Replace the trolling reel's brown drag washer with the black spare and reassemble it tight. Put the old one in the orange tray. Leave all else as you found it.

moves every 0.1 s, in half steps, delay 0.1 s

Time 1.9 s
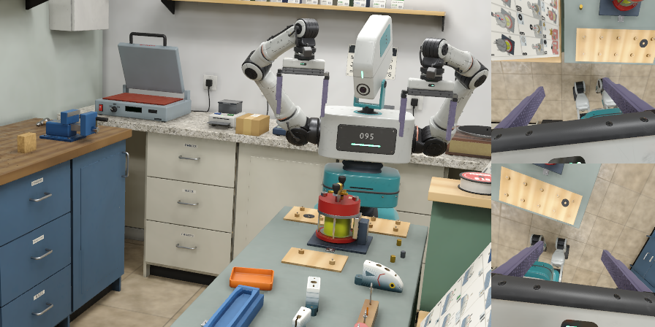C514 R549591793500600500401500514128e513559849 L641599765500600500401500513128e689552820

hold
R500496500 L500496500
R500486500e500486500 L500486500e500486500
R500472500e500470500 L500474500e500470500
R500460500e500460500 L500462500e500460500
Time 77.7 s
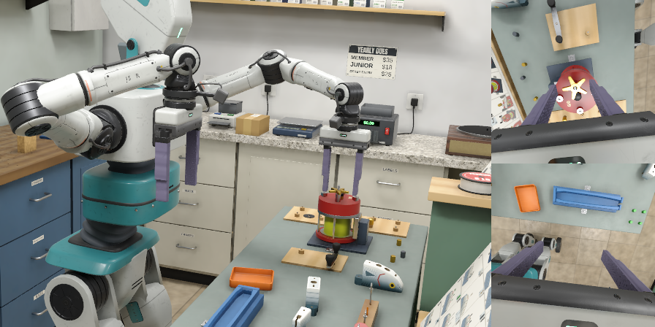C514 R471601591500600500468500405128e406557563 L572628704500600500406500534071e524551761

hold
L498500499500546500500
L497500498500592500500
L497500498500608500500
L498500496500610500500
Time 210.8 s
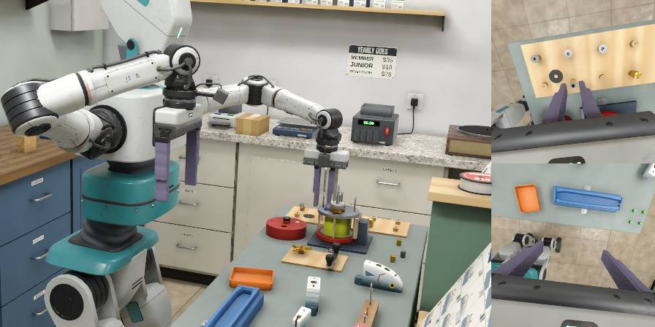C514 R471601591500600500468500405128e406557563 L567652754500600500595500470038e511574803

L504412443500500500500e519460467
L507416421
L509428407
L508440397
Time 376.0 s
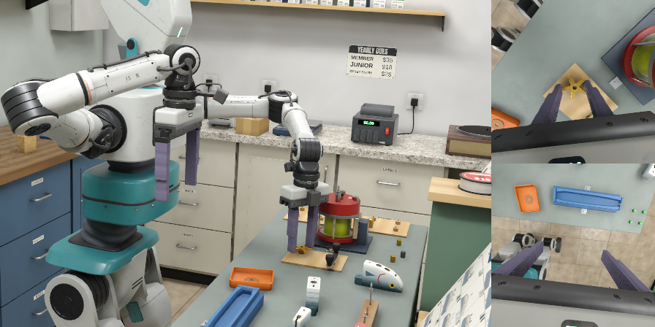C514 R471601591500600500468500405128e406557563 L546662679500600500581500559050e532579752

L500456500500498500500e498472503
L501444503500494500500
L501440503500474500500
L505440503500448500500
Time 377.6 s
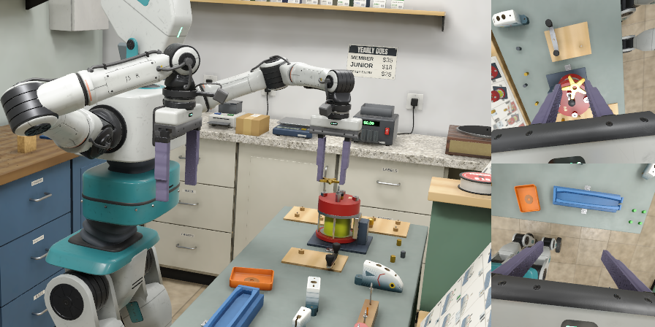C514 R471601591500600500468500405128e406557563 L566619698500600500403500526050e526555762

L527508525500462500500
L517512514500482500500
L507510507
hold
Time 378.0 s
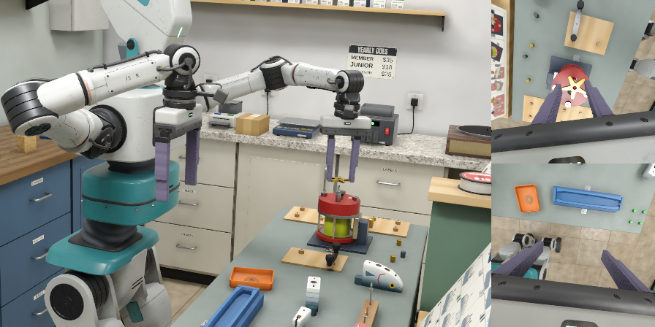C514 R471601591500600500468500405128e406557563 L572620704500600500400500493050e526556764

hold
hold
L500504500
L500508500
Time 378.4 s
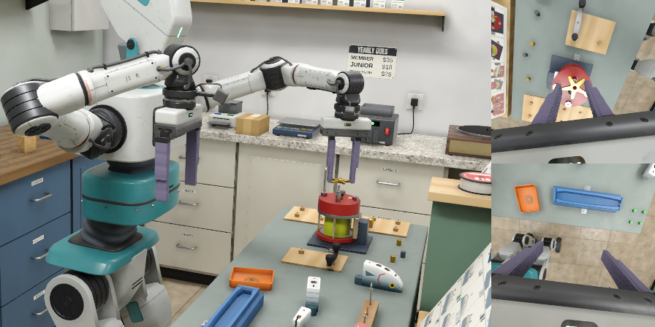C514 R471601591500600500468500405128e406557563 L572621704500600500400500492050e526556764

L500512500
L500516500
L499520502
L499522502
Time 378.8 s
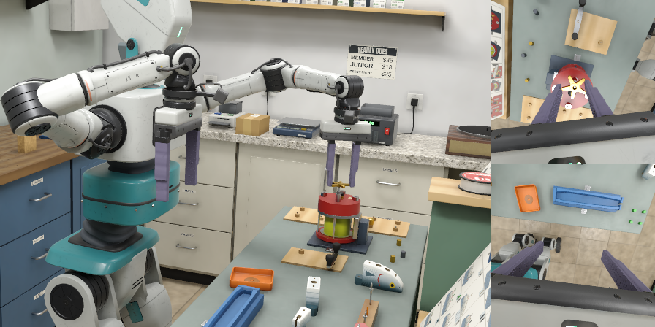C514 R471601591500600500468500405128e406557563 L572624704500600500400500493050e526557764

L500520500
L500516500
L500508500
hold
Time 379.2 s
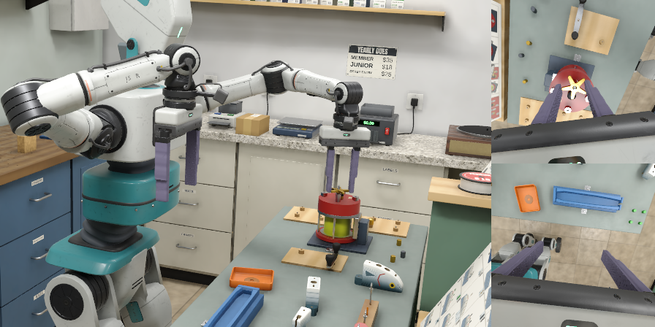C514 R471601591500600500468500405128e406557563 L572627704500600500400500493050e527559765

hold
L499504497500548500500
L501504496500594500500e502504497
L499504494500610500500
L499504494500612500500
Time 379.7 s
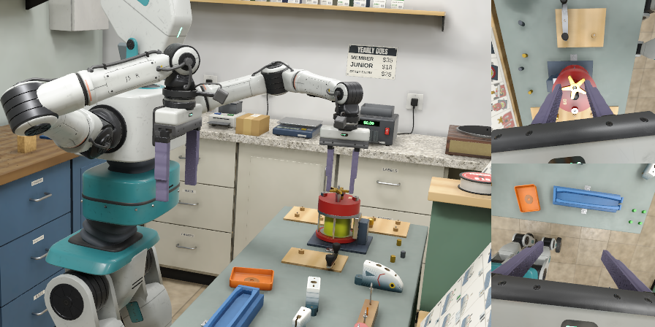C514 R471601591500600500468500405128e406557563 L572627704500600500404500527050e527559764

L498504496500614500500
L496504495500614500500
L495504497500612500500
L495504497500612500500
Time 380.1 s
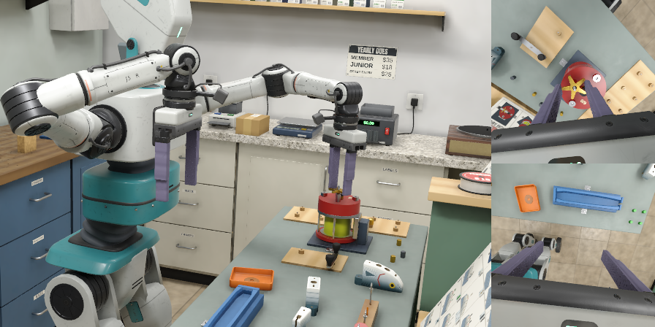C514 R471601591500600500468500405128e406557563 L571628703500600500458500591050e528562765

L494504498500612500500
L496504499500612500500e501504503
L494504501502614501500
L496504502500614500500
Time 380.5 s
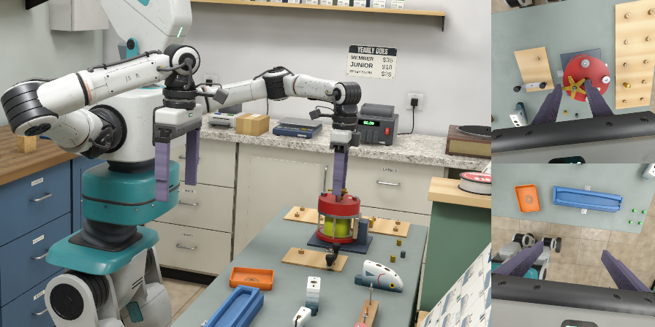C514 R471601591500600500468500405128e406557563 L571628703500600500540500592050e528564765

L496504502500612500500
L498504503502612501500
L498504503502614501500
L499504504500614500500
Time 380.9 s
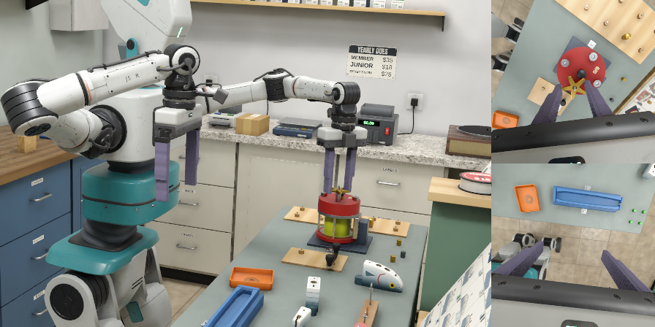C514 R471601591500600500468500405128e406557563 L570628704500600500595500530050e529566766

L499504504500612500500e501502503
L499504504500612500500
L502504504500612500500
L502504504500612500500
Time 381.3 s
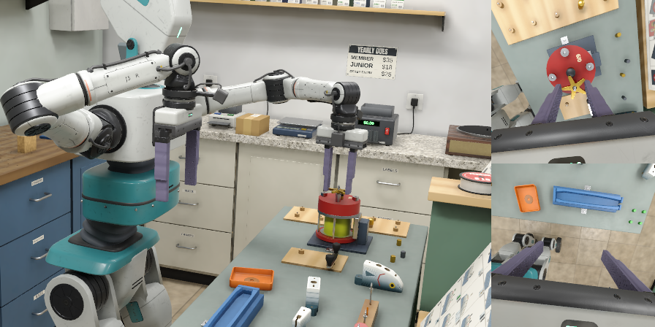C514 R471601591500600500468500405128e406557563 L570628704500600500585500447050e529567767

L503504502500612500500
L503504502500612500500
L504504501500614500500
L504504501500606500521e500502500
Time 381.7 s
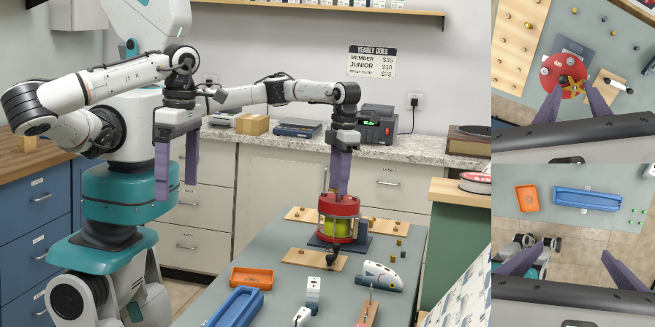C514 R471601591500600500468500405128e406557563 L571628705500600500516500401050e529569767

L503504499500564500500
L503502499500522500500
hold
hold
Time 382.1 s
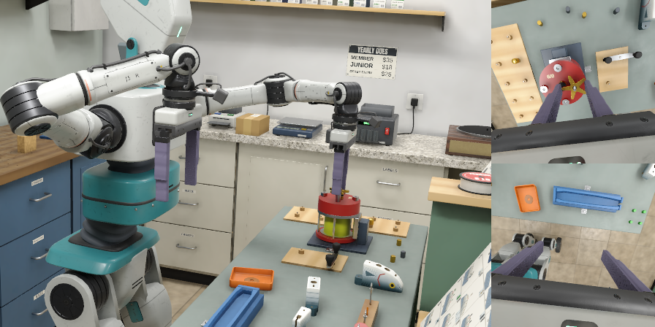C514 R471601591500600500468500405128e406557563 L571628705500600500467500406056e529569767

L500500500
hold
hold
L498498499500454500500
L497496501500408500500
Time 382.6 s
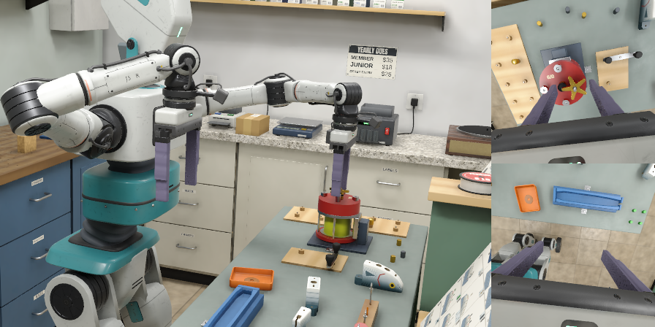C514 R471601591500600500468500405128e406557563 L571628705500600500466500406071e529569767

L497498501501392498500
L497500498500390500500
L497500498500392500500e497490501
L497500498500392500500
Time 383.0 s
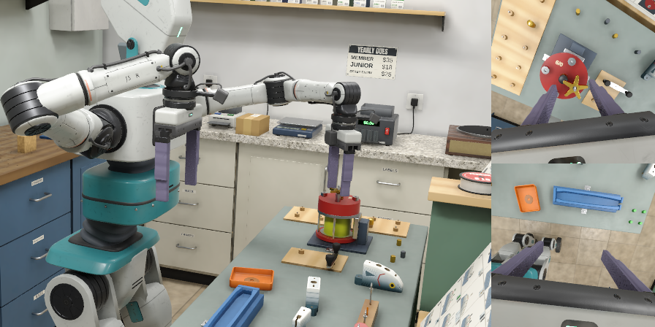C514 R471601591500600500468500405128e406557563 L571628705500600500541500409071e529568767

L498498496500390500500
L498500496500390500500
L499500497500392500500
L499500497498392499500e498488499
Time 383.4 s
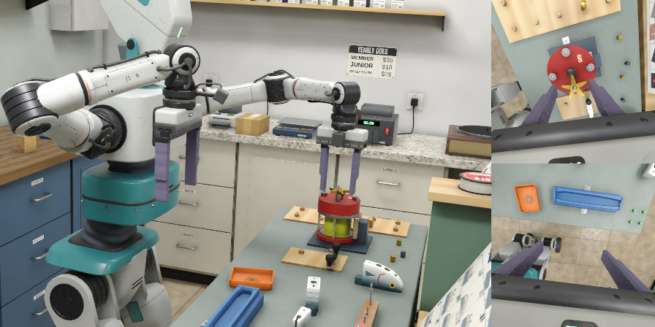C514 R471601591500600500468500405128e406557563 L570628704500600501595500470071e529567766

L501500496498392499500
L501500498500392500500
L502500497500390500500
L502500497500390500500
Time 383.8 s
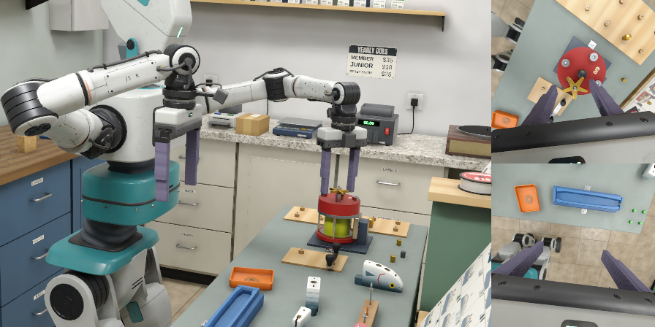C514 R471601591500600500468500405128e406557563 L570628704500600500587500550071e528565766

L504500498500392500500
L503500499500392500500
L503500499500392500500e497486498
L503500499500390500500
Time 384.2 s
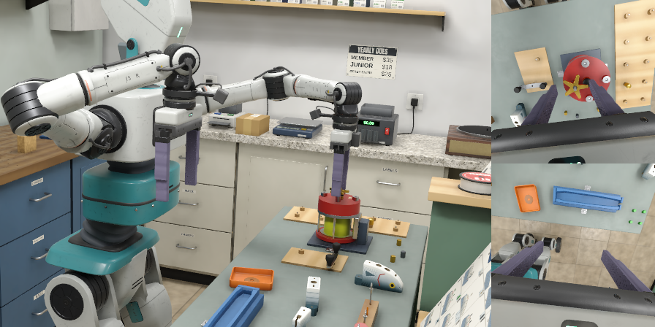C514 R471601591500600500468500405128e406557563 L571628703500600500520500598071e528564765

L504500501501390498500
L503500502500392500500
L502500504500392500500
L502500504500392500500
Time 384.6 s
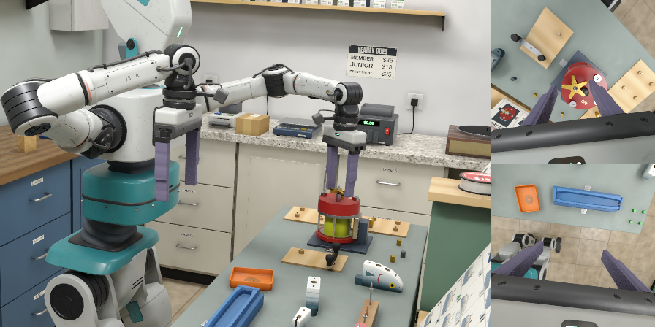C514 R471601591500600500468500405128e406557563 L571628703500600500441500581071e528561764

L501500503500392500500
L501500503500398500473e496482495
L502500501500436500500
hold
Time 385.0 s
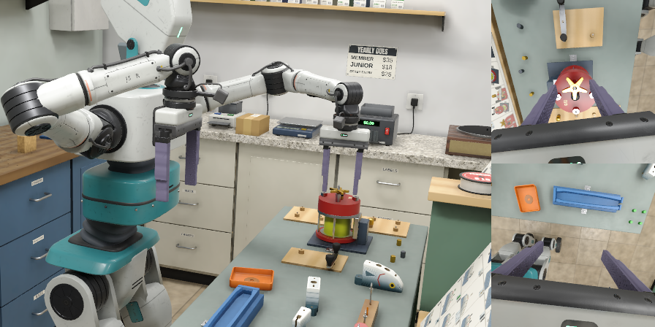C514 R471601591500600500468500405128e406557563 L572628704500600500401500512071e527559764

L500500500
hold
hold
hold
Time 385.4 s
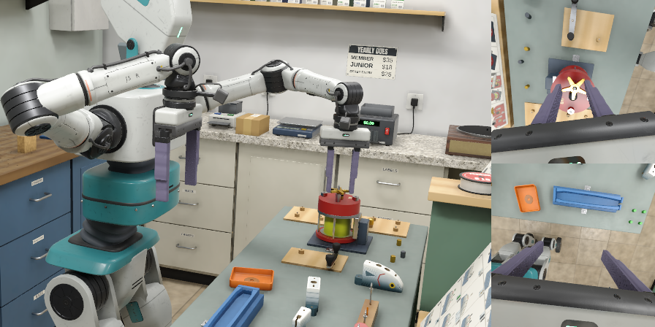C514 R471601591500600500468500405128e406557563 L572628704500600500400500503050e527558764

hold
L500500500500546500500
L499500497500594500500
L499500497500610500500
L499500497500612500500
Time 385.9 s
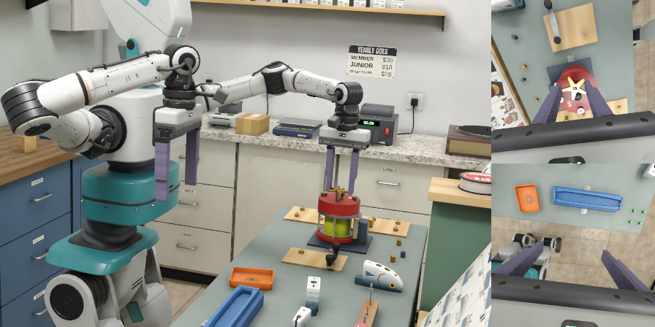C514 R471601591500600500468500405128e406557563 L572628703500600500412500547050e527559764

L498500499500612500500
L498500499500612500500
L498500499500612500500
L498500499500610500500
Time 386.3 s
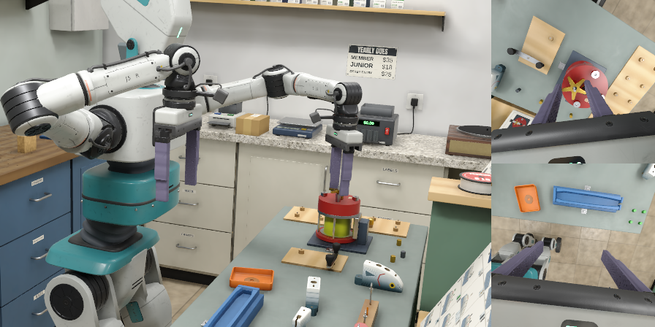C514 R471601591500600500468500405128e406557563 L571628703500600500478500598050e528562765

L498500499500610500500
L498500499500612500500e499504504
L498500499500612500500
L499500502500612500500
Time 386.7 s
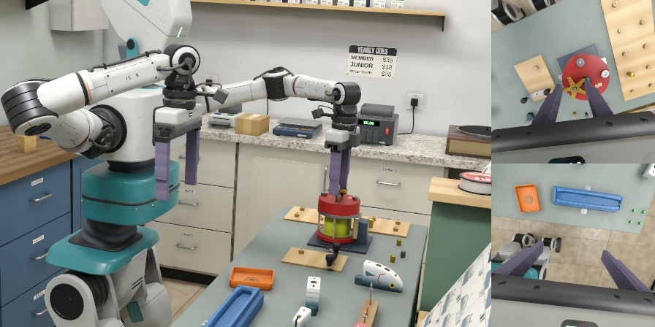C514 R471601591500600500468500405128e406557563 L570628704500600500559500581050e528564765

L499500502500612500500
L499500502500612500500
L500500500500612500500
L500500500500612500500e500500500
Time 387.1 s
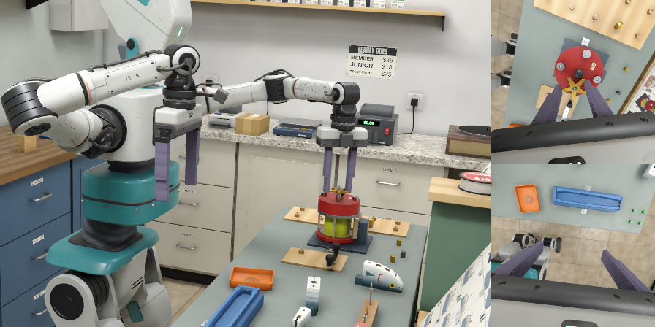C514 R471601591500600500468500405128e406557563 L570628704500600500600500508050e529566767

L500500500500612500500
L500500500500612500500
L502500501500610500500
L502500501500612500500
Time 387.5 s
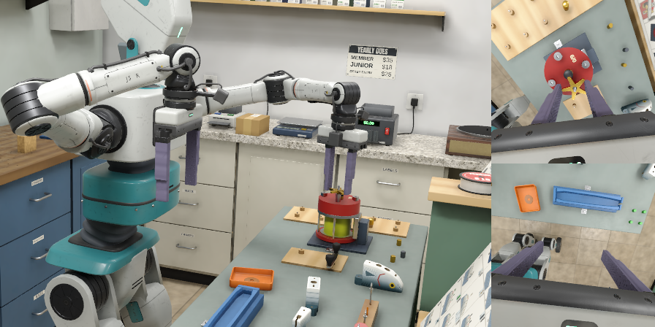C514 R471601591500600500468500405128e406557563 L570628705500600500572500430050e529567767

L502500501500612500500
L501500498500612500500
L501500498500612500500e502498494
L501500498500604500521
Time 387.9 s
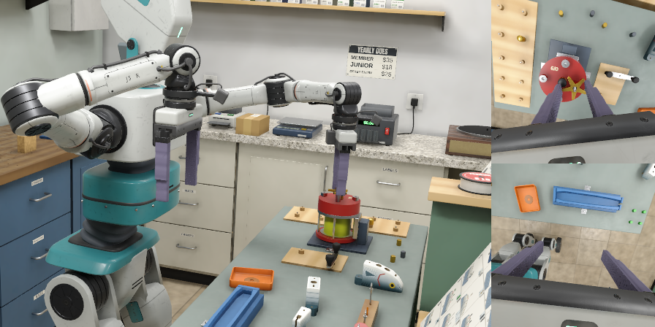C514 R471601591500600500468500405128e406557563 L571628705500600500494500400050e529569767

L500500500500564500500
hold
hold
L500500500500500500500
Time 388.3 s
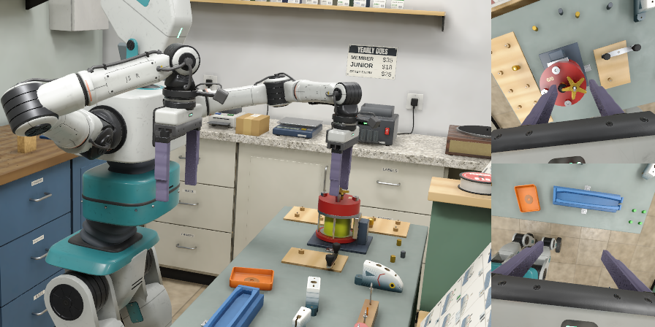C514 R471601591500600500468500405128e406557563 L571628705500600500457500410071e529569767

hold
hold
L500500500500452500500
L497500501500406500500
L496500499500392500500
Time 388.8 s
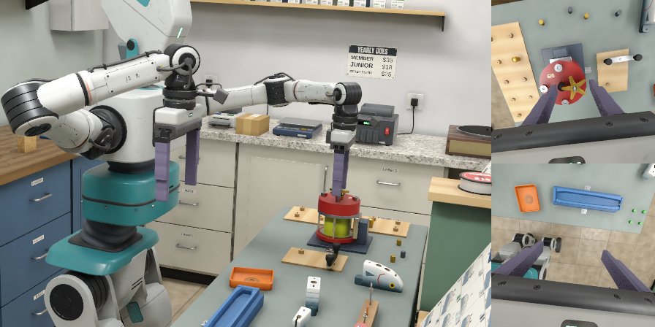C514 R471601591500600500468500405128e406557563 L571628705500600500480500402071e529569767

L496500499500390500500
L498500499500390500500
L498500499500390500500e499488497
L497500498500390500500
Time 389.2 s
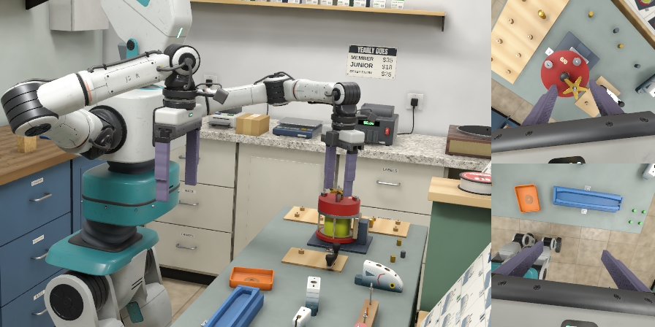C514 R471601591500600500468500405128e406557563 L570628705500600500560500420071e529568767

L497500498500390500500
L498500496500390500500
L501500496498390499500
L501500496498390499500
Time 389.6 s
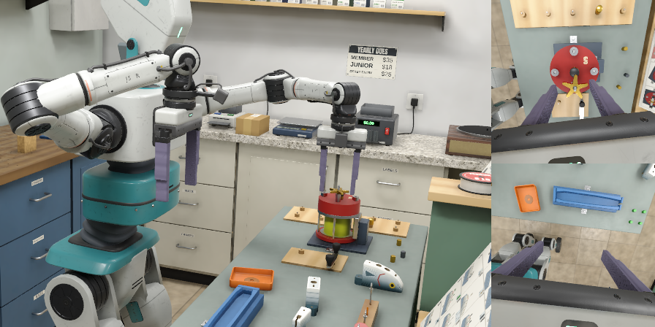C514 R471601591500600500468500405128e406557563 L570628704500600501598500481071e529566766

L501500498500390500500
L502500497500390500500e498488496
L502500497500390500500
L502500497500390500500
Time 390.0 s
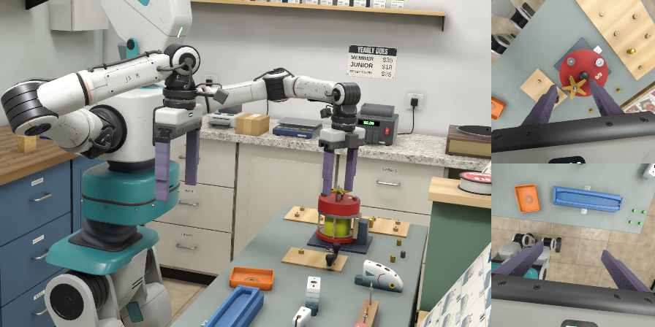C514 R471601591500600500468500405128e406557563 L570628703500600500572500569071e528565766

L503500499500390500500
L504500501500390500500
L504500501500390500500e497488498
L503500499500390500500
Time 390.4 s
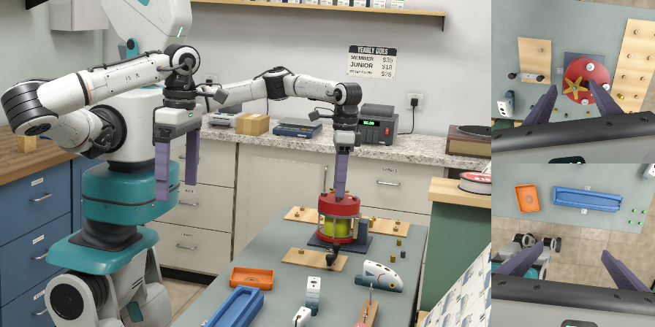C514 R471601591500600500468500405128e406557563 L571628703500600500496500600071e528564765

L503498499501390498500
L503500502500390500500
L502500504500392500500
L502500504500390500500
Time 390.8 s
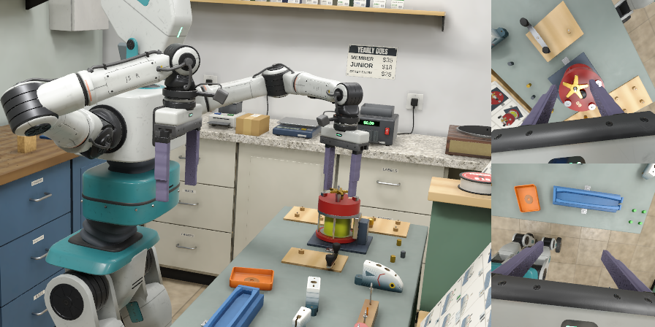C514 R471601591500600500468500405128e406557563 L572628703500600500422500563071e528561764

L501500503500398500473e496486499
L501500503500438500500
L500500500500478500500
L500500500
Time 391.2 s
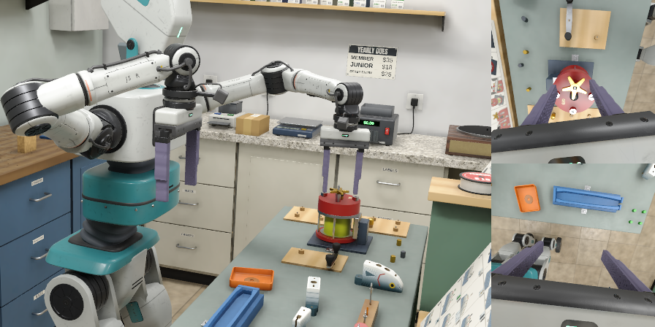C514 R471601591500600500468500405128e406557563 L572628704500600500400500509071e527559764

hold
hold
hold
hold
L500500500500548500500
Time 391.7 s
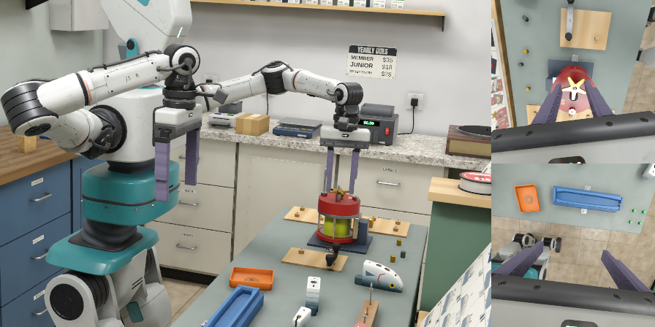C514 R471601591500600500468500405128e406557563 L572628704500600500400500508050e527559764

L499500497500596500500
L499500497500610500500
L499500497500610500500
L498500499500612500500
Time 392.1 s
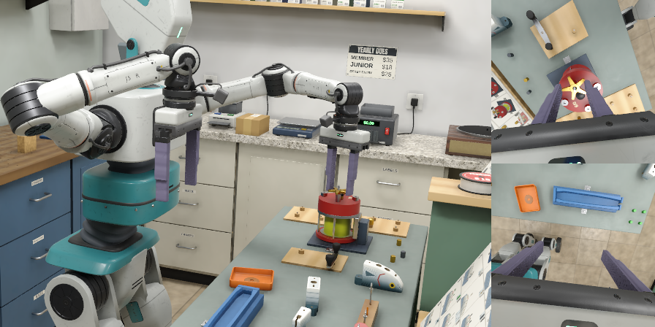C514 R471601591500600500468500405128e406557563 L571628703500600500428500569050e528561764

L498500499500612500500
L498500499500612500500e500500500
L498500499500612500500
L498500499500612500500
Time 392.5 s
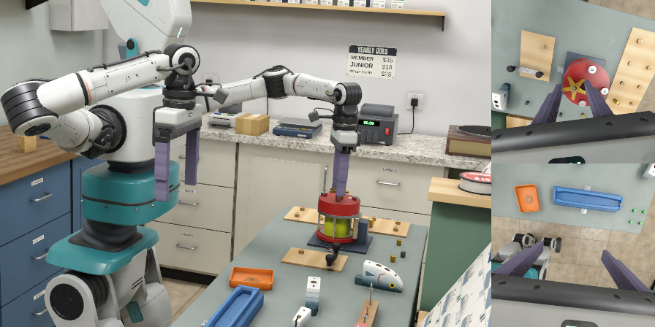C514 R471601591500600500468500405128e406557563 L571628703500600500494500600050e528563765

L497500501500612500500
L497500501500610500500
L499500502500610500500
L499500502500612500500
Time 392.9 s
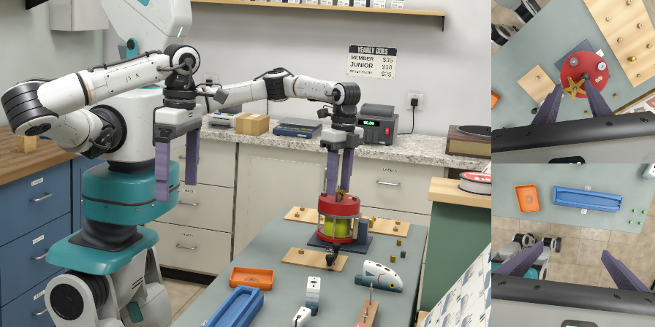C514 R471601591500600500468500405128e406557563 L570628704500600500578500562050e528565766

L499500502500612500500
L499500502500612500500
L499500502500612500500e501504503
L500500500500612500500
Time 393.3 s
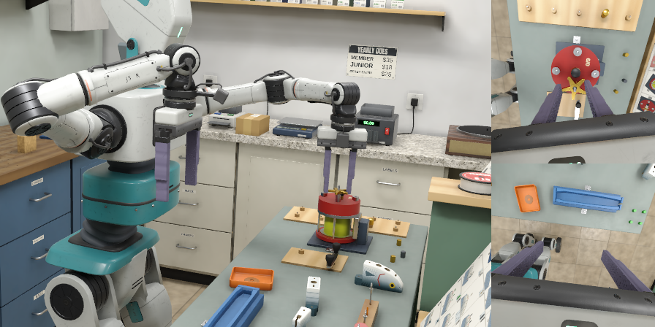C514 R471601591500600500468500405128e406557563 L570628704500600500598500482050e529567767

L502500501500612500500
L502500501500612500500
L502500501500612500500
L502500501500610500500e501500498
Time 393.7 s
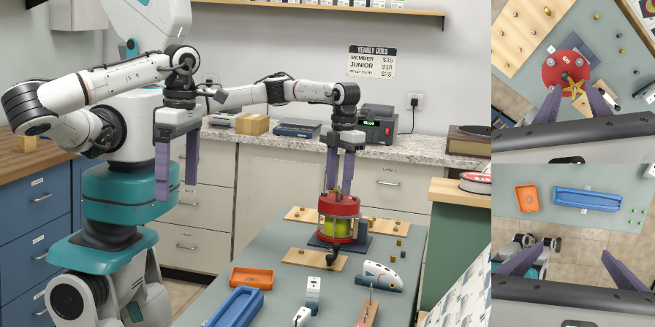C514 R471601591500600500468500405128e406557563 L571628705500600500550500414050e529568767

L503500499500610500500
L503500499500612500500
L501500498500604500521
L500500500500564500500
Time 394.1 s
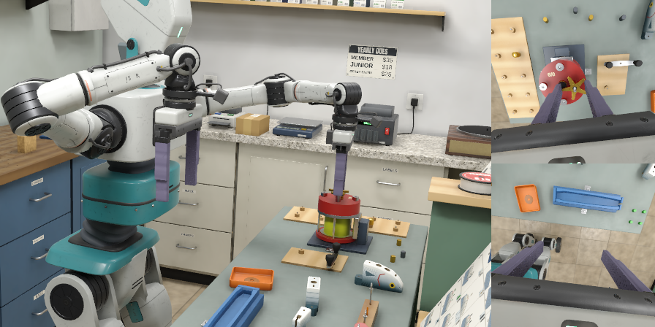C514 R471601591500600500468500405128e406557563 L571628705500600500469500405050e529569767

L500500500500522500500
hold
hold
hold
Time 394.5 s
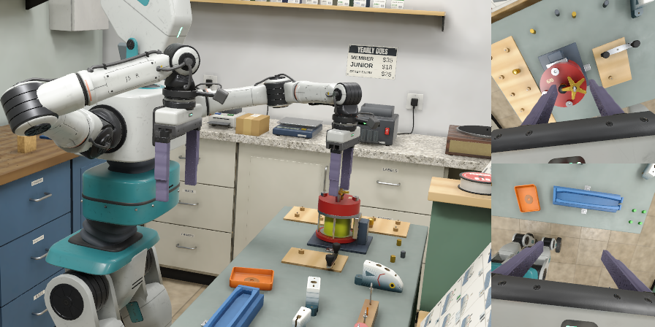C514 R471601591500600500468500405128e406557563 L571628705500600500451500413071e529570767

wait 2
L497500501500454500500
L497500501500406500500
L497500501500392500500e498486499
L497500501500392500500
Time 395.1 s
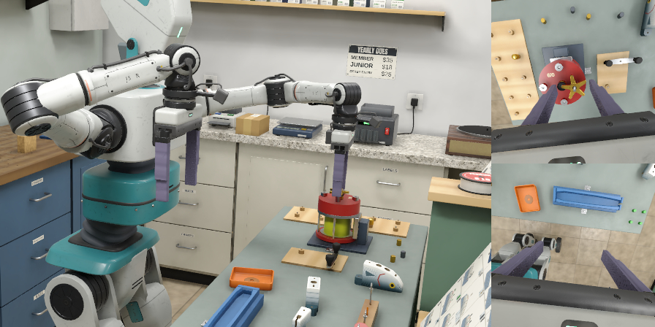C514 R471601591500600500468500405128e406557563 L571628705500600500485500401071e529570767

L496498499500390500500
L497500498500390500500
L497500498500390500500
L498500496500390500500
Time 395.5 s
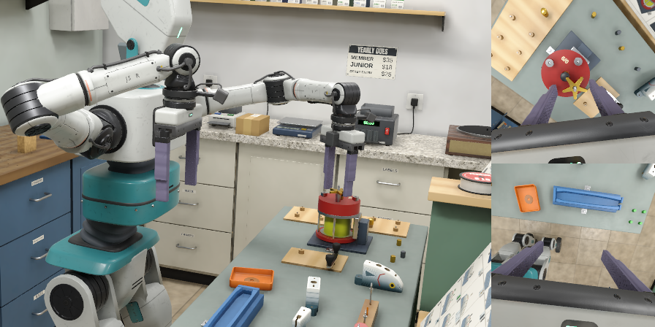C514 R471601591500600500468500405128e406557563 L570628705500600500563500423071e529568767

L499500497500392500500
L499500497498392499500
L501500496498390499500e498488499
L501500496500390500500
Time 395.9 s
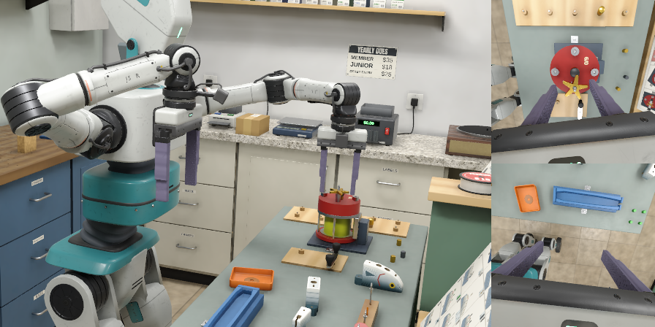C514 R471601591500600500468500405128e406557563 L570628704500600501599500485071e529567766

L501500496500390500500
L501500498500390500500
L503500499500392500500
L504500498500392500500
